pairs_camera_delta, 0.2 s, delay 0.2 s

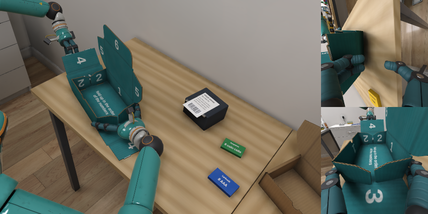R -154 28 978, -54 -38 75, 83 -35 43, 126, tips 0 -86 140, 12 79 144, -12 78 145. L -358 -183 1160, 38 93 4, -41 13 90, 40, tips 0 29 129, 12 -28 131, -12 -28 131. Base. Camera 768, 8 -70 -71

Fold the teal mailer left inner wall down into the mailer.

R: position x=+0 y=+0 z=+1 rotation rx=+0.0 ry=+0.1 rz=+0.0 thumb thumb_x=+0 thumb_y=+6 thumb_z=+3 index index_x=+0 index_y=-1 index_z=+0 middle middle_x=+0 middle_y=-3 middle_z=+1 | L: position x=-2 y=+6 z=-2 rotation rx=+4.9 ry=-2.0 rz=+2.5 grip=+1 thumb thumb_x=+0 thumb_y=+0 thumb_z=+1 index index_x=+0 index_y=+0 index_z=+0 middle middle_x=+0 middle_y=+0 middle_z=+0 | base forward=+0 left=+0 turn_left=+0.0
